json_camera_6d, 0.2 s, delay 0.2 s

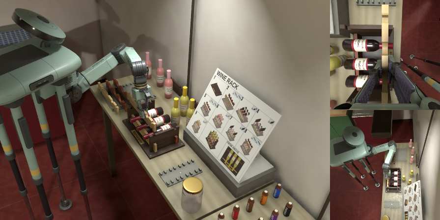R -106 18 1730, 8 89 45, -87 28 -40, 12. Base. Camera 1238, 1 -80 -60
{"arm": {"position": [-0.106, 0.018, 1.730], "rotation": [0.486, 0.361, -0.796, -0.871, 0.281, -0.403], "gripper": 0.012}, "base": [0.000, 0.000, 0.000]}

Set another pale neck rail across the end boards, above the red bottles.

{"arm": {"position": [-0.103, 0.040, 1.730], "rotation": [0.487, 0.356, -0.798, -0.869, 0.285, -0.404], "gripper": 0.000}, "base": [0.000, 0.000, 0.000]}
